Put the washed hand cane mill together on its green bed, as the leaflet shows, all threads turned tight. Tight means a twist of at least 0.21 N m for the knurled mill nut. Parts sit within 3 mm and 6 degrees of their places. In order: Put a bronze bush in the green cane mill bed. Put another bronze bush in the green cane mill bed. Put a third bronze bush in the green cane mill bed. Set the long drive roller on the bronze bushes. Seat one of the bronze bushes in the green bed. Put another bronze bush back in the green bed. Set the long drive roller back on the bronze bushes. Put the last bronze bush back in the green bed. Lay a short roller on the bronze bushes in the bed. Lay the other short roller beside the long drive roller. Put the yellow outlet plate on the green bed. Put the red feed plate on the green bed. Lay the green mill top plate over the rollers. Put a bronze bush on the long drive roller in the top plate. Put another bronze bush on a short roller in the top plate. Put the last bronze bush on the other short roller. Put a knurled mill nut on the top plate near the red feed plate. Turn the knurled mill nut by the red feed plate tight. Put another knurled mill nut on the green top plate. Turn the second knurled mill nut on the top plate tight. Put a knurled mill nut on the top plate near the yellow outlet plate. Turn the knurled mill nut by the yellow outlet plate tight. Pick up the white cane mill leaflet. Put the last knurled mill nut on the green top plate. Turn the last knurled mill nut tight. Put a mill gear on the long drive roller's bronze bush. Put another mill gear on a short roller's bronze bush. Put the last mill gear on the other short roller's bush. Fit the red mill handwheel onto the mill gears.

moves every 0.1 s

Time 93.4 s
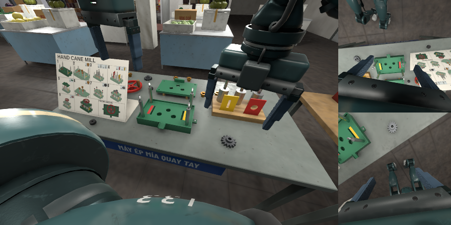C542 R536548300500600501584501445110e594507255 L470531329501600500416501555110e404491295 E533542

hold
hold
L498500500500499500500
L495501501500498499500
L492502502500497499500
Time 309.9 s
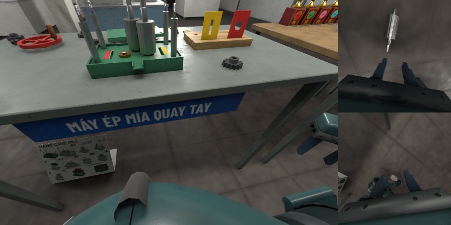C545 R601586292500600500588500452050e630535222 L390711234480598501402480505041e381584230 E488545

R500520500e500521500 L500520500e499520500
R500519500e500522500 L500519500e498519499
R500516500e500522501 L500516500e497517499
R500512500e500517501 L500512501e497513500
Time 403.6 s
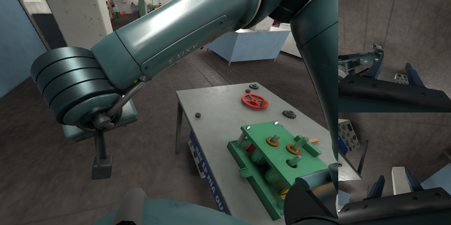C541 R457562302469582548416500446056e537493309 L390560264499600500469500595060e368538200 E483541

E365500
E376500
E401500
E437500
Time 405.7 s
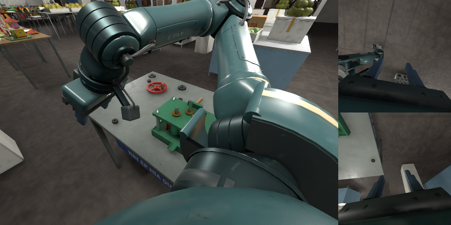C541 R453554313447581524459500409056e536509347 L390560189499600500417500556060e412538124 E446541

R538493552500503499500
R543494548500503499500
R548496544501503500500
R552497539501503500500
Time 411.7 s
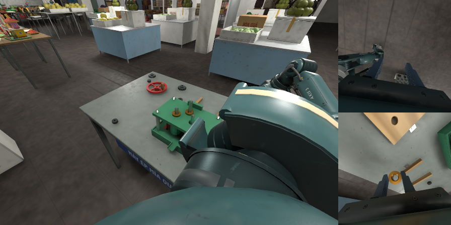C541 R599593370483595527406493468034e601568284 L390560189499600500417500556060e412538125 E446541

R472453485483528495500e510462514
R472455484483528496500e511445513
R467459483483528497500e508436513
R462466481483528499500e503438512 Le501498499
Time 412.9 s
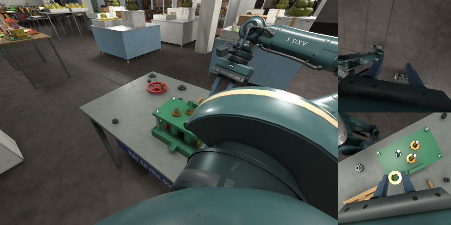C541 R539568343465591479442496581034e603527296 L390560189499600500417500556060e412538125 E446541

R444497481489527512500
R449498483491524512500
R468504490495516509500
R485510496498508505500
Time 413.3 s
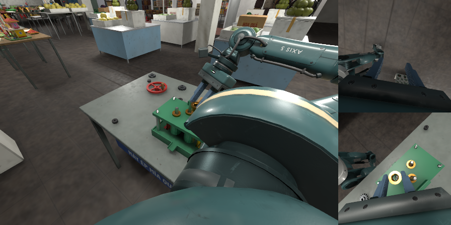C541 R522569337448583482467500595034e604528295 L390560189499600500417500556060e412538125 E446541

R495508500
hold
hold
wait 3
R501500501
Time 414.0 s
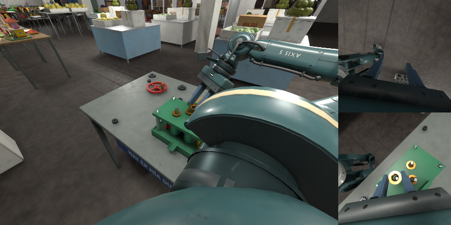C541 R521570337447583483468500595034e604529294 L390560189499600500417500556060e412538125 E446541

hold
hold
hold
R500501500
R500503500500500501500
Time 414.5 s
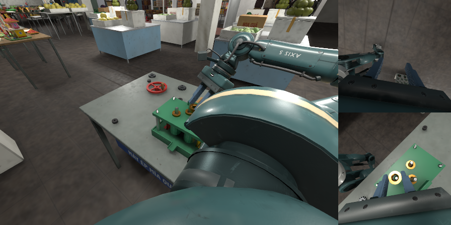C541 R521571337446583483468500595034e604529294 L390560189499600500417500556060e412538125 E446541

R500505500
R500505501499500501500
R500505501
R500505500
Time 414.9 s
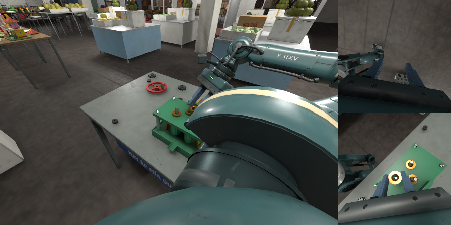C541 R521573338445582482468500595034e604529294 L390560189499600500417500556060e412538125 E446541

R501506499e500503500
R501506500e501503499
R500505500e501502499
R500505500
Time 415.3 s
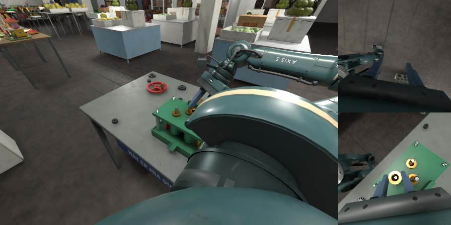C541 R521576337445582482468500595034e604530294 L390560189499600500417500556060e412538125 E446541

R500505500
R500506500
R500506500
R500505500
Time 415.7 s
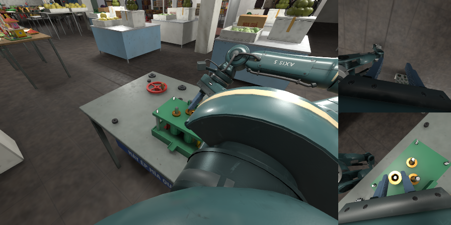C541 R521578338445582482468500595034e604530294 L390560189499600500417500556060e412538125 E446541

R500505500
R500505500
R500506500
R500506500
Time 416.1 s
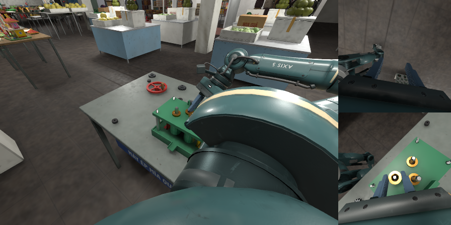C541 R521580338445582482468500595034e604530294 L390560189499600500417500556060e412538125 E446541

R500505500
R500505500
R500505500
R500505500
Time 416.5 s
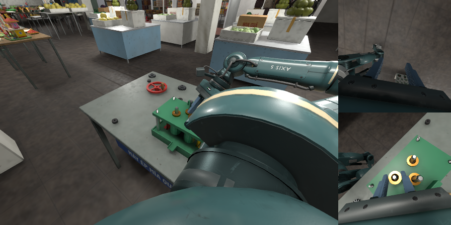C541 R521583338445582482468500595034e604530295 L390560189499600500417500556060e412538125 E446541

R500506500
R500506500
R500505500e501504500
R500505500
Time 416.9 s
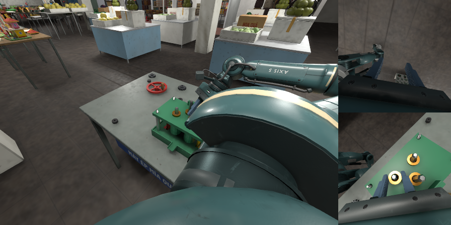C541 R521586338445582482468500595034e604531295 L390560189499600500417500556060e412538125 E446541

R500506500
R500506500
R500505501
R500504501500500500511
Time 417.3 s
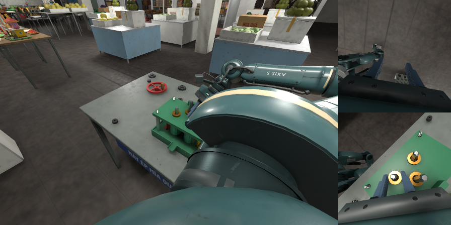C541 R521588338446582481468500595034e604531296 L390561189499600500417500556060e412538125 E446541

hold
R500502500
hold
hold
hold
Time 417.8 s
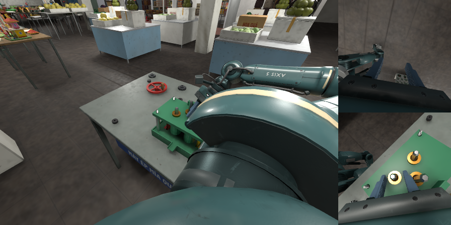C541 R521589338445582482468500595045e604531296 L390560189499600500417500556060e412538125 E446541

R500490500
R500478500
R501463501e500499497
R504454502500498499504e500499499
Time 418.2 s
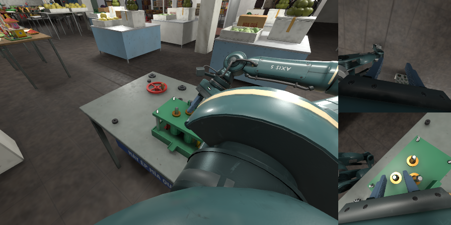C541 R521580338446582482468500595045e604530295 L390560189499600500417500556060e412538125 E446541

R521457509502490496500e499497504
R538466518504480493500e496496514
R540475530505474492500e491496529
R534482542507471491500e485497542
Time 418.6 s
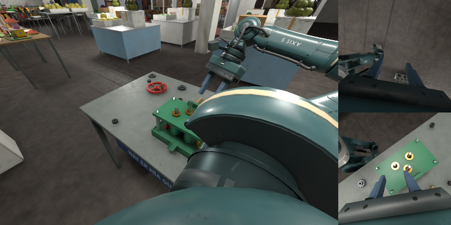C541 R532565343456586476451499587049e602529301 L390560189499600500417499556060e412538125 E446541

R520491552508472492500e478490548
R508498559508473493503e470480550
R501503562509474493500e465480549
R498505562510474494500e463492547
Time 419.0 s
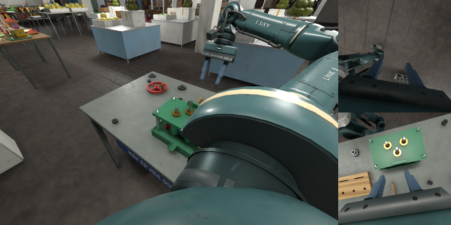C541 R539561369479594473417498556052e590523321 L390560189499600500417500556060e412538125 E446541

R496511563511473495500e462508546
R493519560511472496500e462527544
R489529553512472497500e467540535
R485539548513472499500
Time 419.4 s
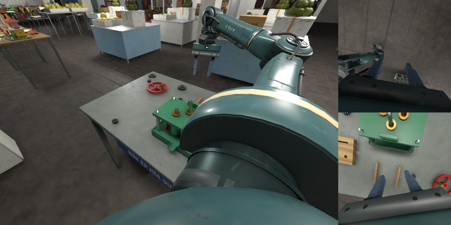C541 R536568394494598483402497518052e575532339 L390560189499600500417500556060e412538125 E446541

R482546541512473500500
R481549536512474501500
R479551534512474502500
R479550533512475502500
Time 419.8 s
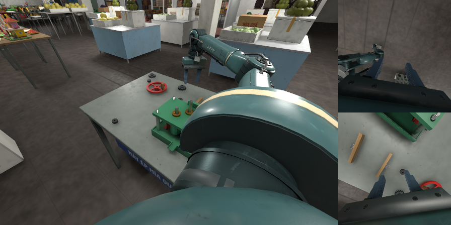C541 R528588410496600498402496479052e565546345 L390560189499600500417500556060e412538125 E446541

R480549531511476501500
R481545529511477501500
R485534522509482501500
R491522515506489501500
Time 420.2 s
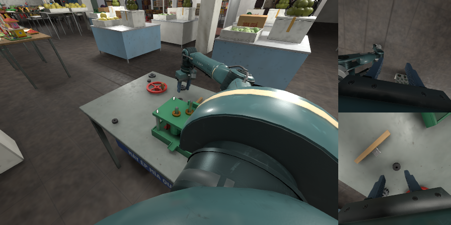C541 R521606421493599510414499449052e556555348 L390560189499600500417500556060e412538125 E446541

R495511508503494500500
hold
R500501500
hold
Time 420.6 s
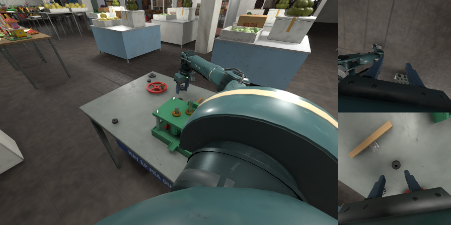C541 R519609423492599512417500445052e555557348 L390560189499600500417500556060e412538125 E446541

R500501500
R499507499
R498514497501501501500
R498521496
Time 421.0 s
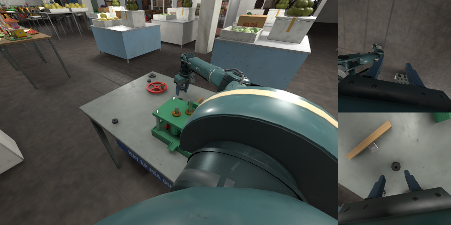C541 R519611423492599512417500445052e555558348 L390560189499600500417500556060e412538125 E446541

R498524496
R498523497
R499518499
R499515500
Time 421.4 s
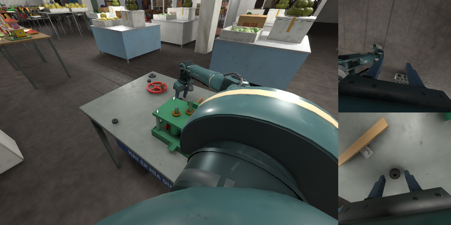C541 R518622422491599513416500446052e555561347 L390560189499600500417500556060e412538125 E446541

R499512501
R500507501
R500502500
hold
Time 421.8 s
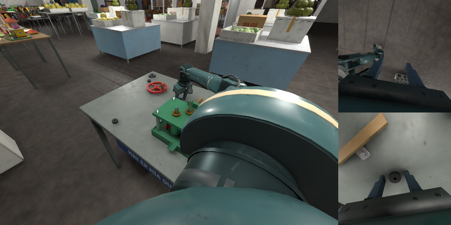C541 R518625422492599513416500445052e554562347 L390560189499600500417500556060e412538125 E446541

R500500500500500500460
R500500500500500500460
R500500500500500500460
R500500500500500500462
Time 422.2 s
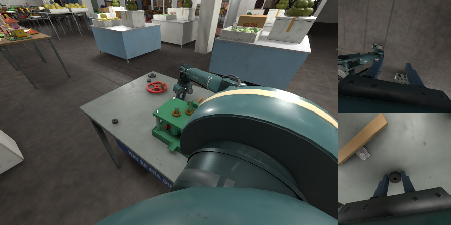C541 R518625422491599513416500445031e554562347 L390560189499600500417500556060e412538125 E446541

hold
hold
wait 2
R500491499500498500500
R499480498500494500500
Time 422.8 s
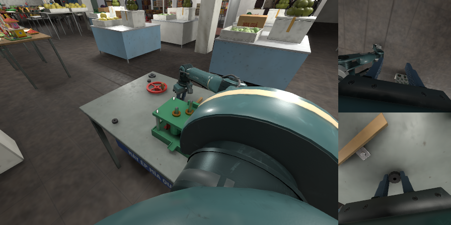C541 R518625422492599513416500445030e555561347 L390560189499600500417500556060e412538125 E446541

R498470494500483500500
R496466489500473500500
R496463487500468500500
R496461486499466500500
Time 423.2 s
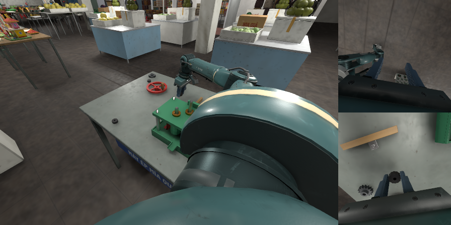C541 R517609418488599510441501419030e560555346 L390560189499600500417500556060e412538125 E446541

R496460486499466500500
R496460486500466501500
R496461487500466500500
R496462486500465500500
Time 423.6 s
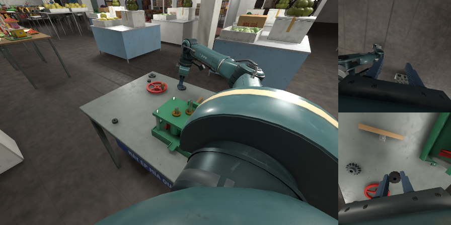C541 R515592412485599503488501401030e561549347 L390560189499600500417500556060e412538125 E446541

R495465483500465500500
R495471479499466500500
R494478474499466500500
R493486469500466500500
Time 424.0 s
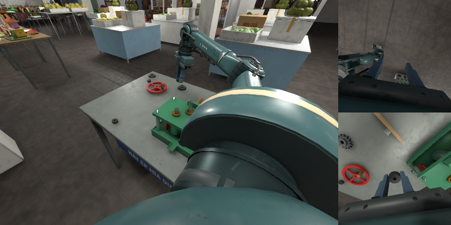C541 R513580404485599495533500405030e562547347 L390560189499600500417500556060e412538125 E446541

R492493464500466500500
R491498461500466500500
R490500460499467500500
R491501464499470500500
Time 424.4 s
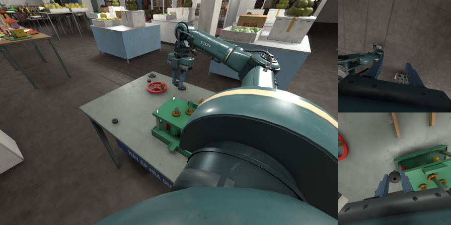C541 R509577386491599489579501438030e568541344 L390560189499600500417500556060e412538125 E446541

R494507476499480500500
R497513489499491501500
R499510497
R500503499500500500500
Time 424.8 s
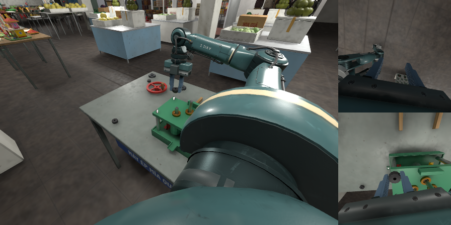C541 R507581380493599487589501455030e570539342 L390560189499600500417500556060e412538125 E446541

hold
hold
hold
R499502499
R498503497
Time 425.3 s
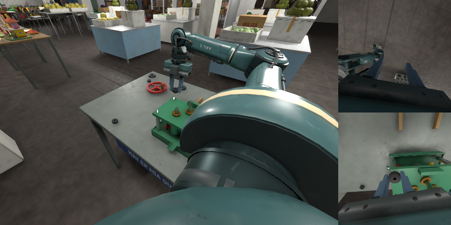C541 R507581380493599487589500455030e570539342 L390560189499600500417500556060e412538125 E446541

R498503496
R498503496
R498504496
R498504496501500500500
